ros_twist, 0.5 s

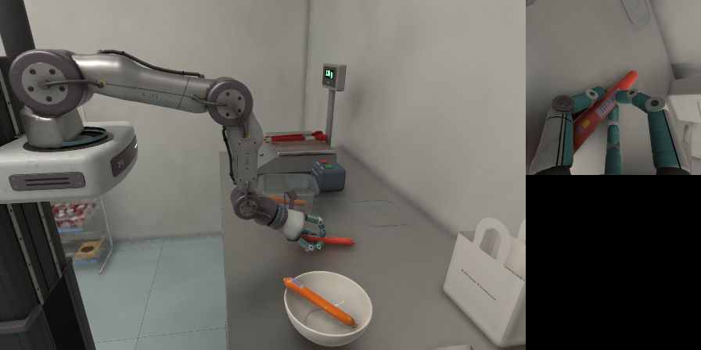R 573 51 24, 83 8 -55, 32 -88 35, 16, tips 0 -19 122, 9 5 119, -13 8 121. Camera 331 -597 471, 13 92 -37, 99 -14 0

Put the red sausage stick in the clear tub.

twist: {linear: {x: -0.019, y: 0.066, z: 0.150}, angular: {x: 0.04, y: 0.00, z: 0.11}}
gripper: {position: 0.002}
thumb: {thumb_x: 0.000, thumb_y: -0.002, thumb_z: 0.000}
index: {index_x: 0.005, index_y: 0.003, index_z: 0.004}
middle: {middle_x: -0.002, middle_y: 0.001, middle_z: 0.001}
